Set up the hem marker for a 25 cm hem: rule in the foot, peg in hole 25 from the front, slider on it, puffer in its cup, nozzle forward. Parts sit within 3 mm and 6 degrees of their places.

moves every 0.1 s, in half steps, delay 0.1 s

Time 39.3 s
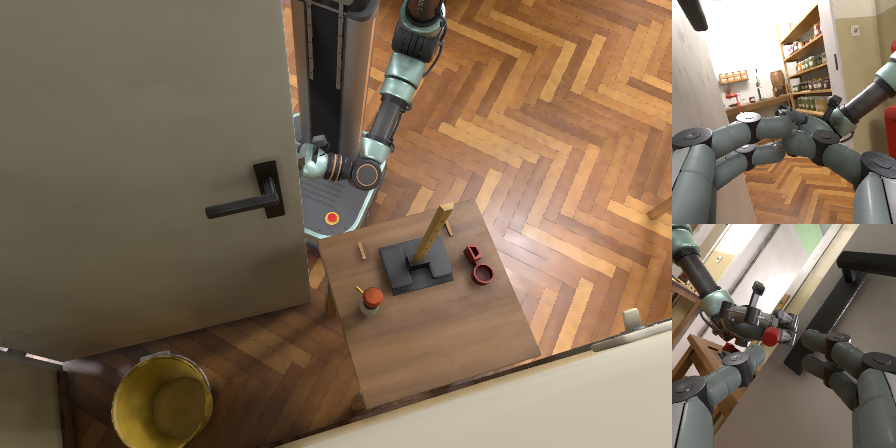C568 R450740392586466462448440439030t500476646i512522647m488522647e428711471 L463733387404474511504526597000t500507628i512498629m488494631e548708443

L494498498500498503500
hold
L502498501
hold
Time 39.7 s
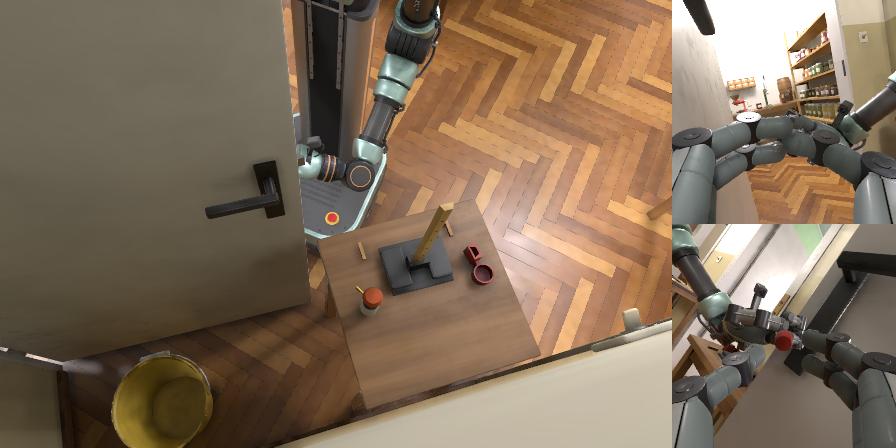C568 R450740392586466462449440439030t500476646i512522647m488522647e428711471 L462733386404472510502526597000t500507628i512498629m488494631e546708443

B499503499
B496509498
B492517497
B488524495
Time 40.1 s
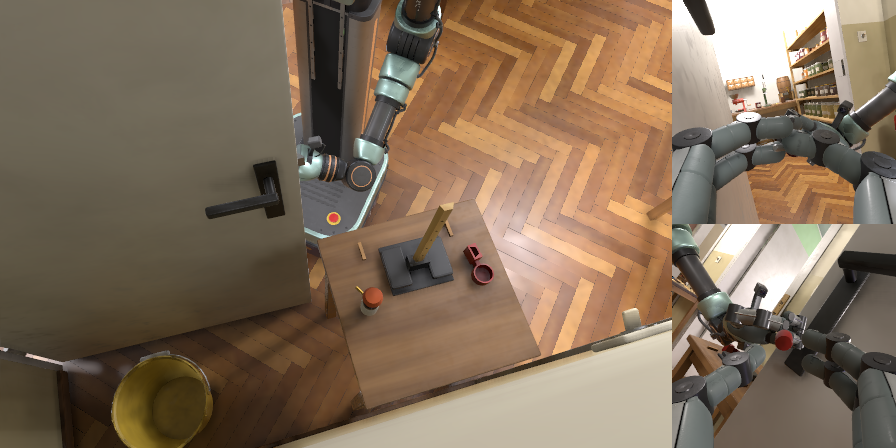C568 R453740393585465461448440439030t500476646i512522647m488522647e432711471 L464733386404473510503526597000t500507628i512498629m488494631e550708443

Lt500497499m500506497 B484531494
B481538492
B479543491
B477548490
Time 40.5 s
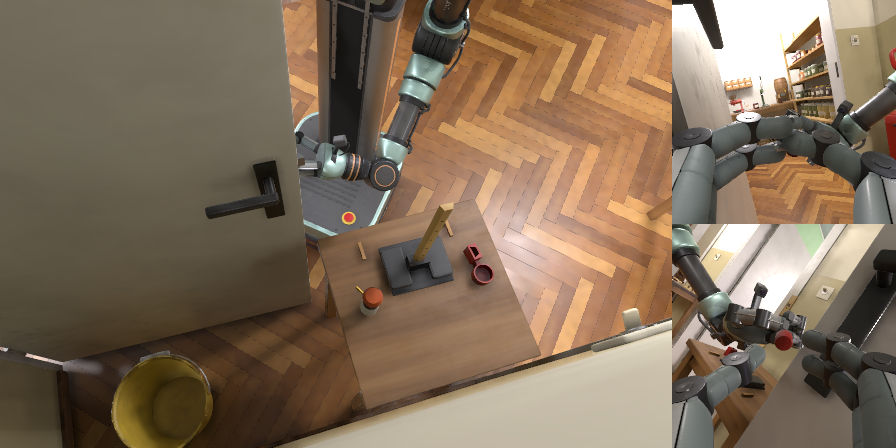C568 R469740394585466459447440441030t500476646i512522647m488522647e448711473 L480733388405473512505526596000t500508629i512498629m488494631e566708442

B474554489
B473557488
B471560487
B469564487
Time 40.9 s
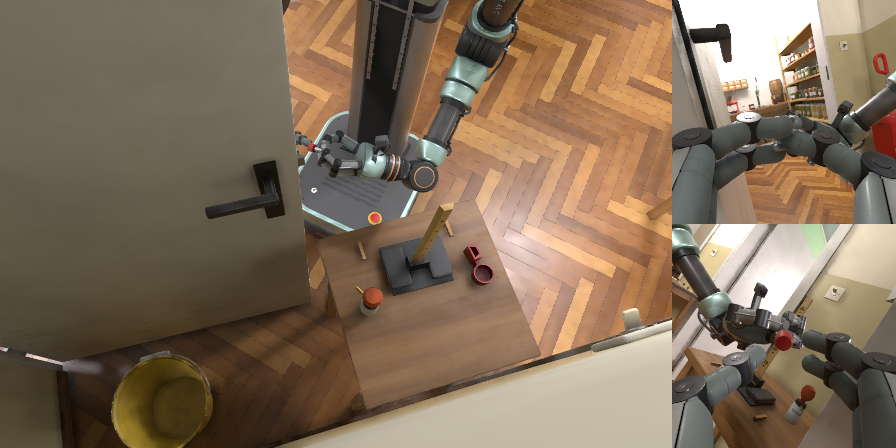C568 R489740395583466457445440442030t500476646i512522647m488522647e468711475 L500733389405473515508526596000t500508629i512498629m488494631e585708441

B468567486
B469566486
B469566486
B468566487
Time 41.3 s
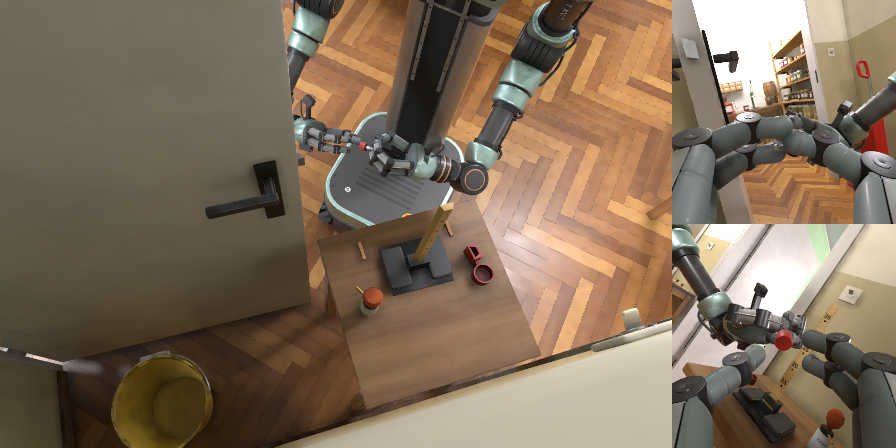C568 R521740396581466453443440445030t500476646i512522647m488522647e506711476 L532733389406473519512526596000t500508629i512498629m488494631e621708437

B468567487
B469564487
B472559487
B473556488
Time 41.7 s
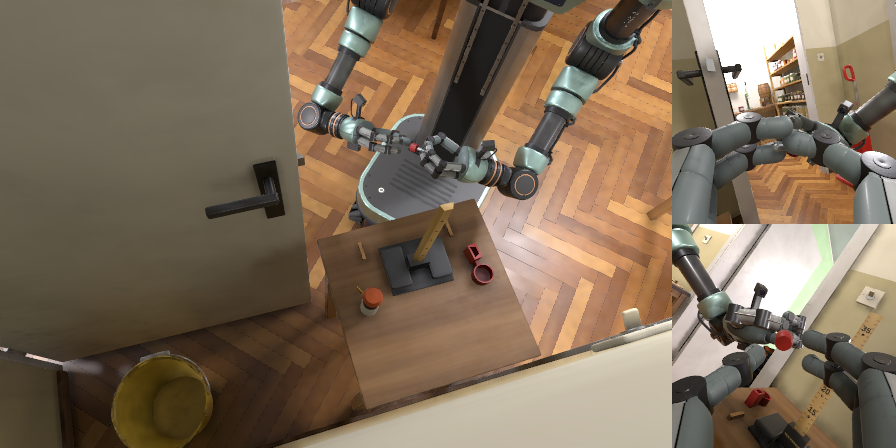C568 R548740396580466450441439447030t500476646i512522647m488522647e537711476 L559733388407473523516526595000t500508629i512498629m488494631e650708433

B475552489
B477547490
B480542491
B482536493
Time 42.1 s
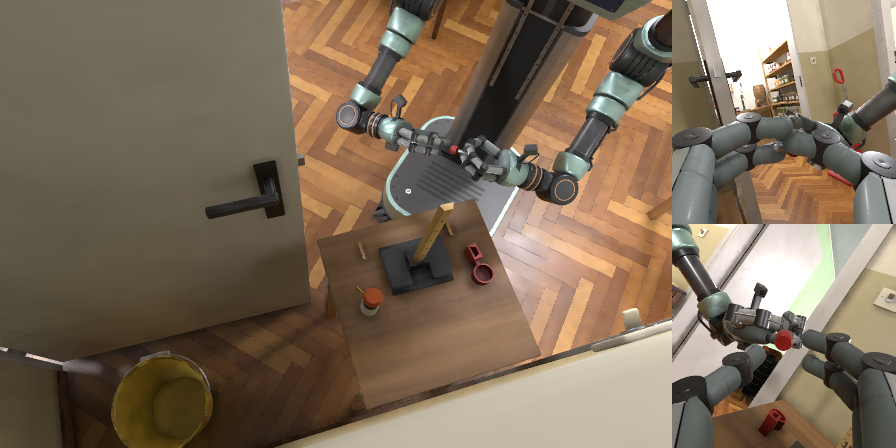C568 R566740395578466448439440449030t500476646i512522647m488522647e554711476 L577733387407473525518526595000t500508629i512498629m488494631e667708429

B486529494
B489522496
B493515497
B496507498
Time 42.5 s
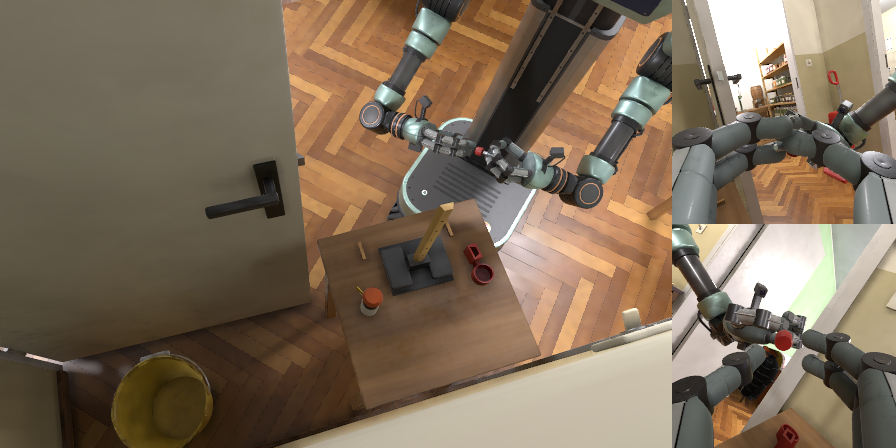C568 R578740394577466447438440449030t500476646i512522647m488522647e569711475 L589733386408473527520526595000t500508629i512498629m488494631e681708427

hold
hold
hold
hold
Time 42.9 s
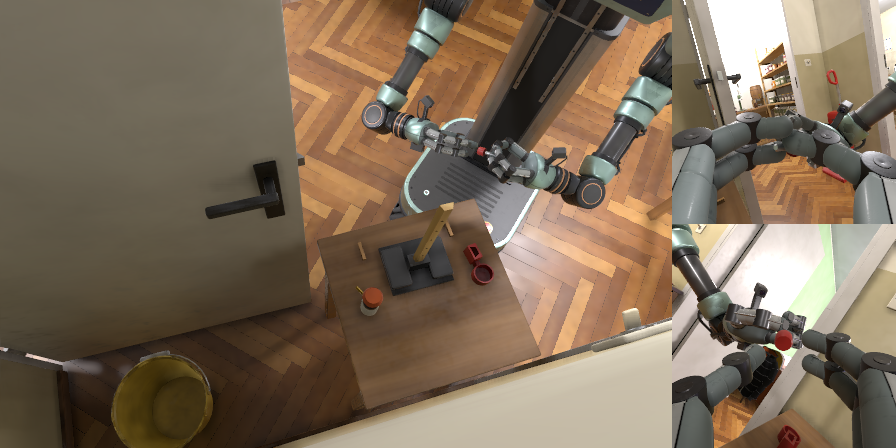C568 R579740394577465447438440450030t500476646i512522647m488522647e571711475 L589733386408473527520526594000t500508629i512498629m488494631e683708426

hold
R504498501
R510498497498500499500
R515496493
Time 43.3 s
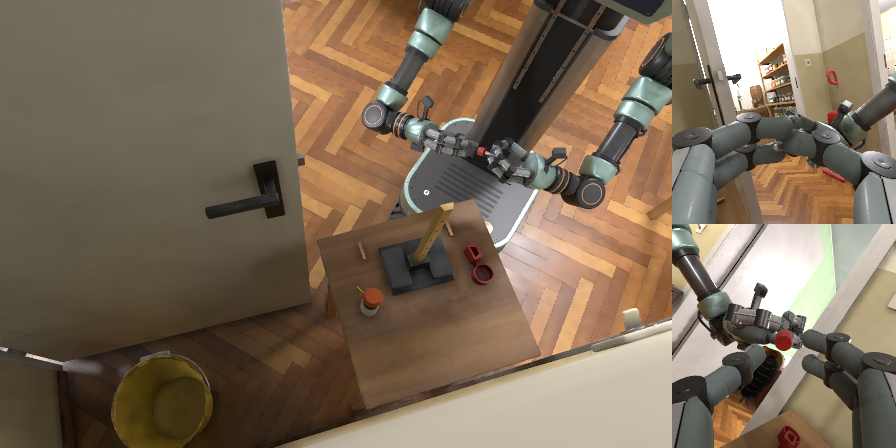C568 R580740394577465447438440450030t500476646i512522647m488522647e572711475 L589733386408473527520526595000t500508629i512498629m488494631e683708426

R521494488500502497500
R525492486500502497500
R522490486
R514492490
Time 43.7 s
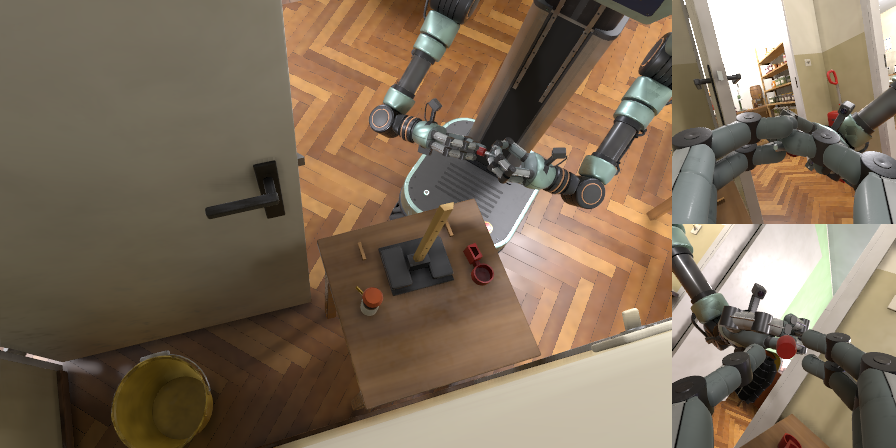C568 R583739391576464446437441451030t500476646i512522647m488522647e574711474 L589733386408473527520526595000t500508629i512498629m488494631e683708426

R508496496
hold
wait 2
Rt500505500i500495500m500495500
hold
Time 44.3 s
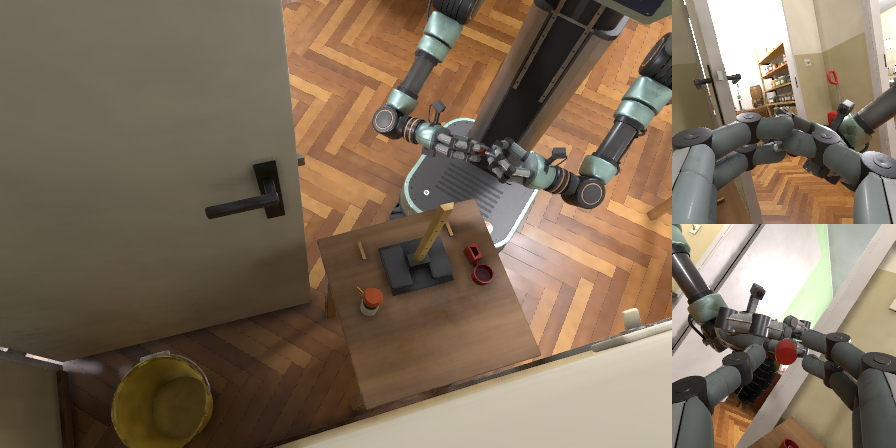C568 R585738390576464446437440451030t500476646i512522647m488522647e576711474 L589733386408473527520526595000t500508629i512498629m488494631e683708426

Rt500505500i500495500m500495500
Rt500505500i500495500m500495500
Rt500505500i500495500m500495500
Rt500505500i500495500m500495500
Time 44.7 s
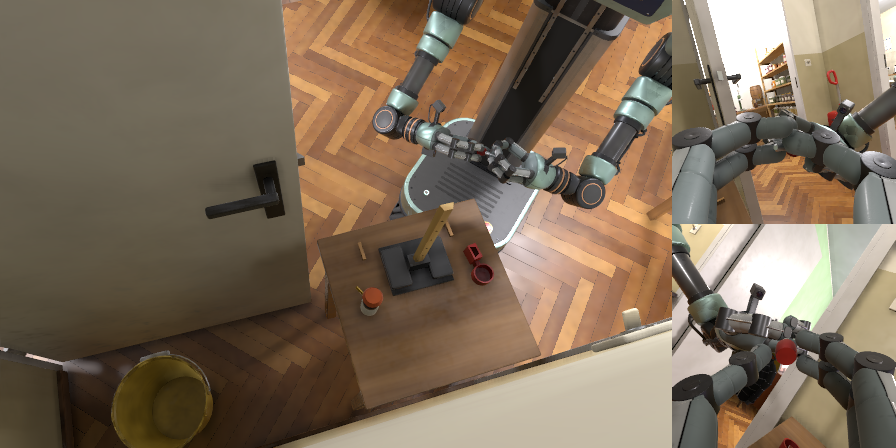C568 R585738390576464446437440451017t500483646i512516647m488516647e576711474 L589733386408473527520526595000t500508629i512498629m488494631e683708426

Rt500505500i500494500m500494500
Rt500501500i500499500m500494500
Rm500497500
Rt500510496i500492497m500494497
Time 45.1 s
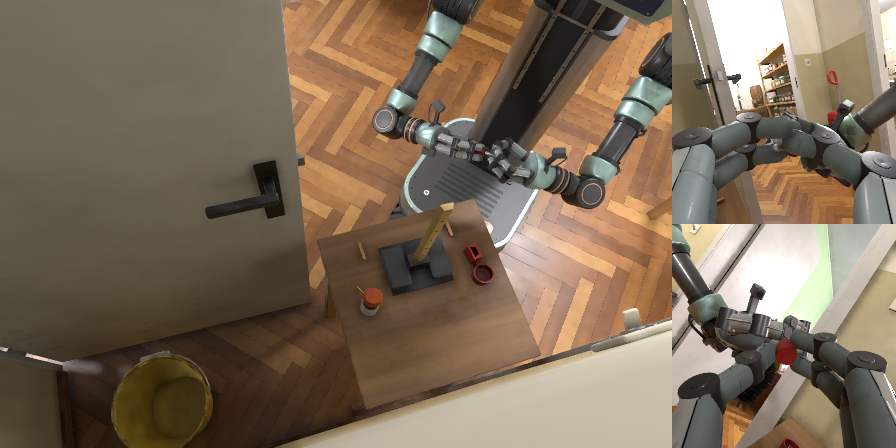C568 R585738390576464446437440451010t500485646i512514648m488512647e576711474 L589733386408473527520526595000t500508629i512498629m488494631e683708426

Rt500517492i500486494m500490494
Rt500518491i500486494m500489494
Rt500517492i500486494m500489495
Rt500516493 Lt500498499i500501500m500505498
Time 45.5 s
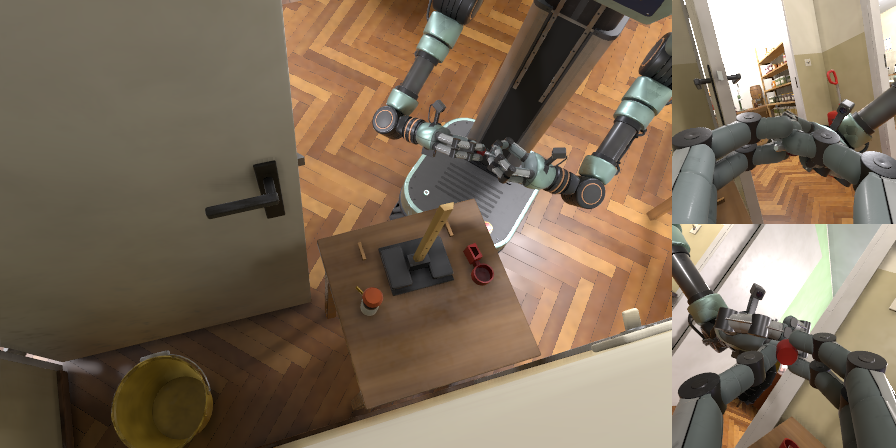C568 R585738390576464446437440451007t500488645i512512647m488510646e576711474 L589733386408473527520526595000t500508629i512498629m488494631e683708426

Lt500499500i500500501m500504498
hold
hold
Lt500499500m500502499
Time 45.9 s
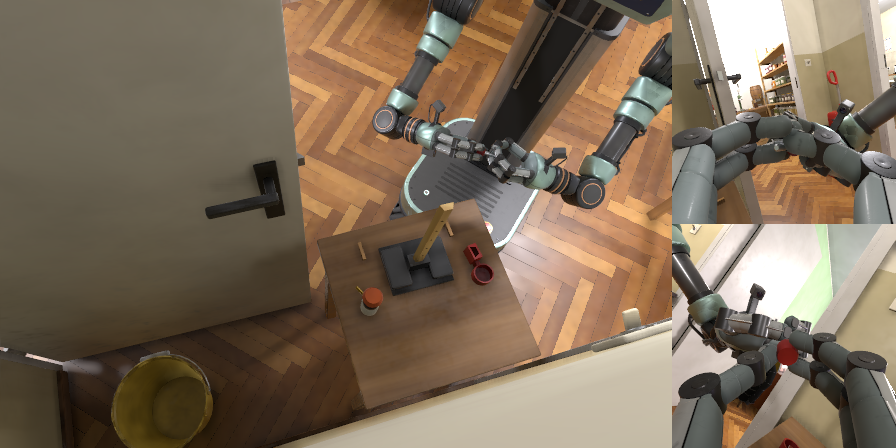C568 R585738390576464446437440451007t500488645i512512647m488510646e576711474 L589733386408473527520526595000t500508630i512497630m488494631e683708426

Lt500500499m500501500
Lt500501500i500499500m500498500
Lt500503500i500497500m500497500
Lt500504500i500495500m500496500
Lt500508500i500489500m500491499
Li500489500
Lt500504500
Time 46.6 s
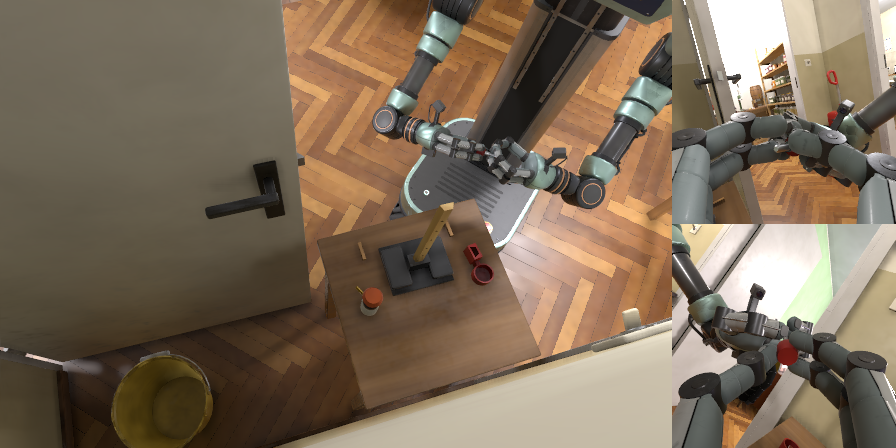C568 R585738390576464446437440451007t500488645i512512647m488510646e576711474 L589733386408473527520526594009t500515630i512490630m488487631e683708426

Lm500498500
hold
hold
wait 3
R498500503 L504496498
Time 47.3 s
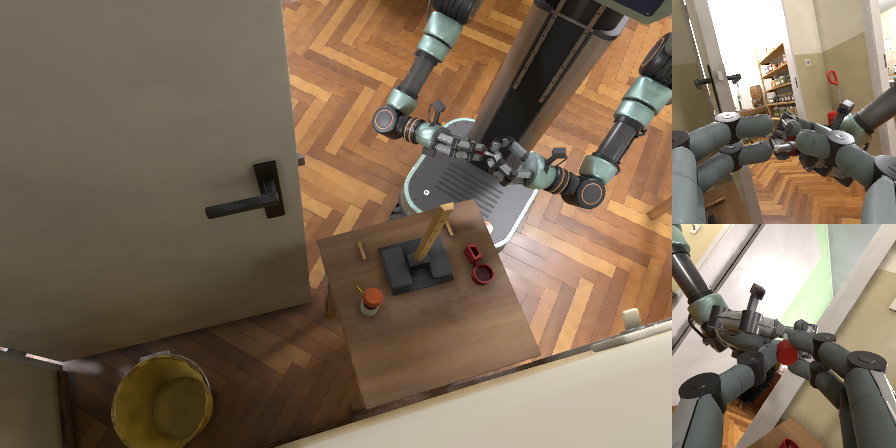C568 R585738390576464446437440451007t500488645i512512647m488510646e576711474 L589733386408473527520526595016t500517630i512484630m488484631e683708426

R491502509 L511494495
R476504500502506501500 L520494489
R458504483508516503500 L533496481
R439502457517528504500 L521510473501500491500
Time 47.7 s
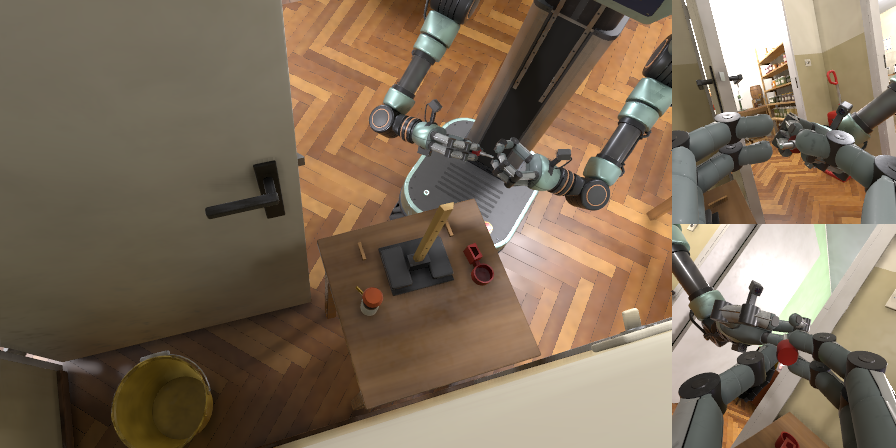C568 R580739389574466442435441453007t500488645i512512647m488510646e573711474 L593732384408473527520526594016t500517630i512484630m488484631e686708425

R426496436525540506500 L487534466502502477500
R416492424531548505500t500517492i500484493m500488495 L454554458501502467500
R409488417534552504500t500519491i500483492m500487494 L435566447501502457500
R415488419533550506500t500521489i500481491m500485493 L429570441502500452500
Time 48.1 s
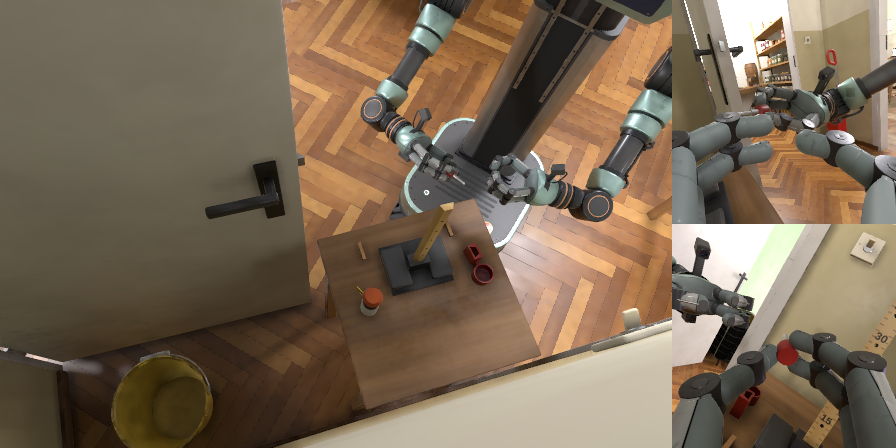C568 R562739374552483417424447463007t500488645i512512647m488510646e573711479 L586742375404493529527519594016t500517630i512484630m488484631e682710417

R427488419530550506500t500522489i500480491m500484493 L430568436502498448500
R447488429524542504500 L432568437504496446500
R471490443516528501500 L435566440503496443500
R489494460507514500500 L439562447501494447500
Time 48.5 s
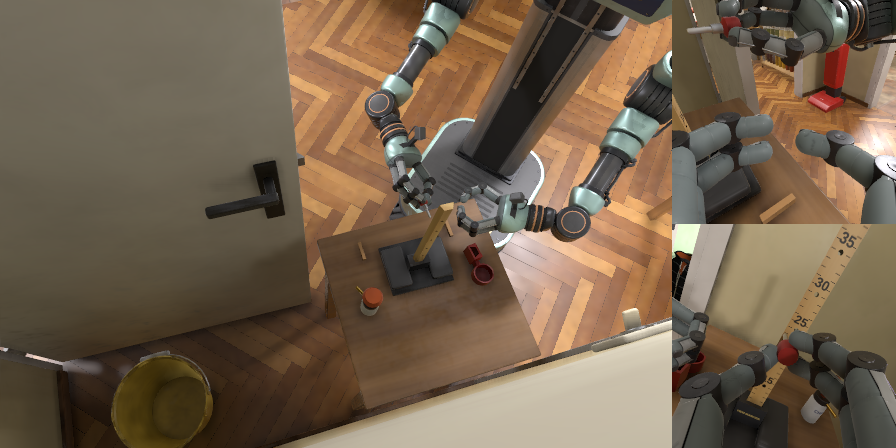C568 R550737358527499404417450477006t500488645i512512647m488510646e577711476 L571758362408528528530506595016t500517630i512484630m488484631e668711405

R500498476 L451554456498492454500
R504498488500502500500 L465544470497494469500
L480536483497496483500
L495532494497498493500
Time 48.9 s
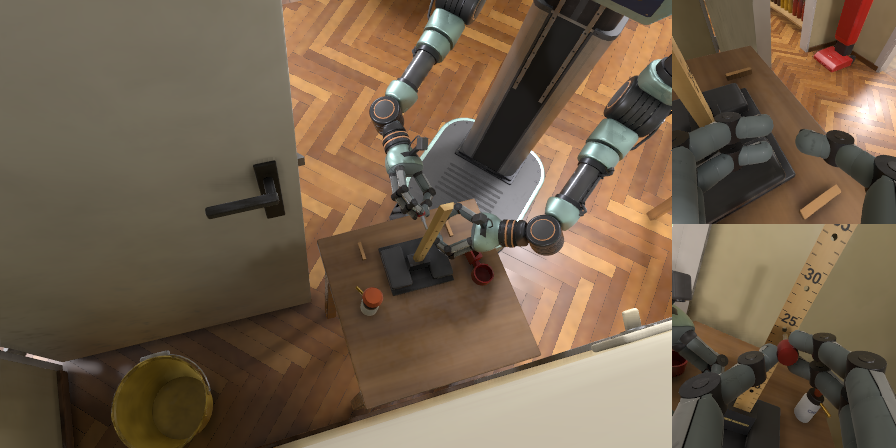C568 R550737355525500403416450478006t500488645i512512647m488510646e578711473 L563769355416548524527500596016t500517630i512484630m488484631e657709398

L501530498
L502526501
L502526501
L502522501
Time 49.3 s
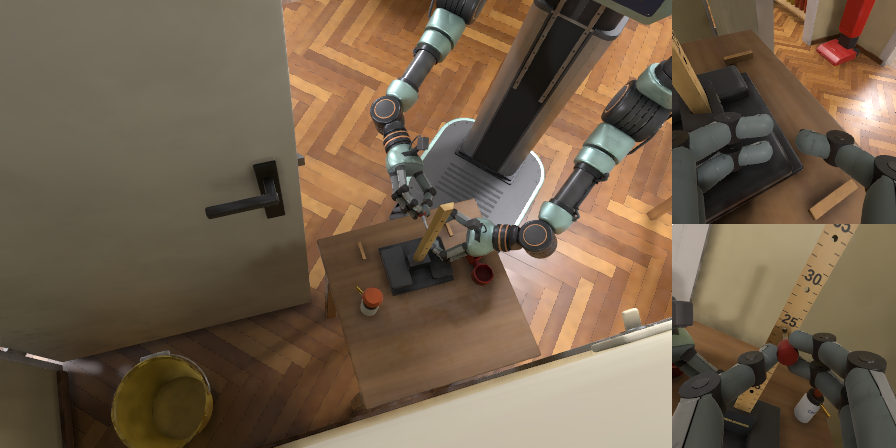C568 R550737355525500403416450478006t500488645i512512647m488510646e578711474 L562773354416549523527500596016t500517630i512484630m488485630e656708396

L507524505
L508526506m500497503
R500500497 Lm500496504
L510524507503500495500m500495506
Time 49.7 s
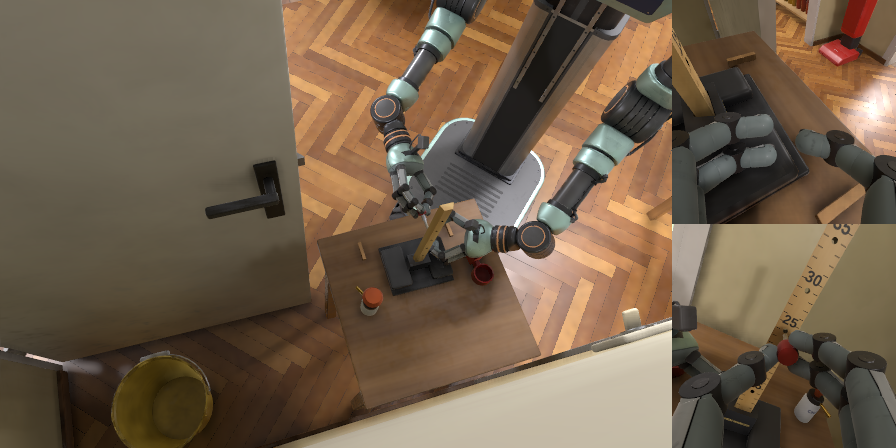C568 R550737355525500403416450478006t500488645i512512647m488510646e578711473 L561774354415549522526502596014t500517630i512484630m488488627e655707394

Lm500494507
Lm500493507
Lm500492508
Lm500491508
Lm500490509
R498502496 Lm500489509
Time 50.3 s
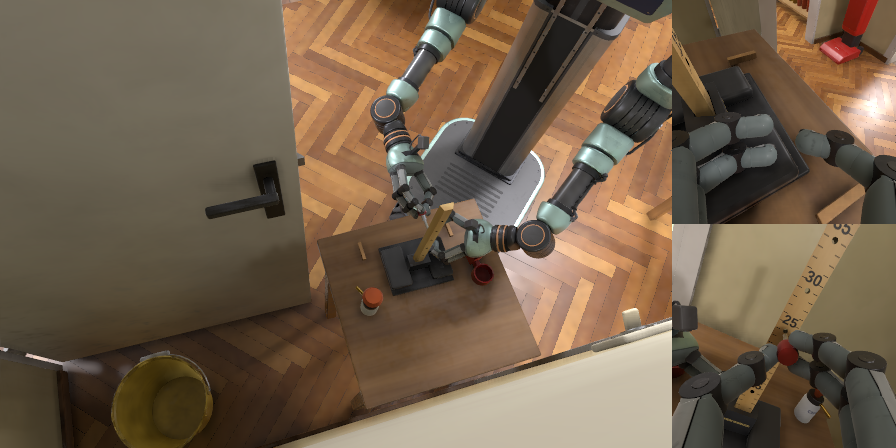C568 R550737355525500403416450478006t500488645i512512647m488510646e578711473 L562774354416550522526502596014t500517630i512484630m488487627e655708395

Lm500488509
Lm500488510
R498500496 Lm500487510
Lm500486510
Lm500485510
R501502491498502499500
R506502485496504499500 Lm500484511
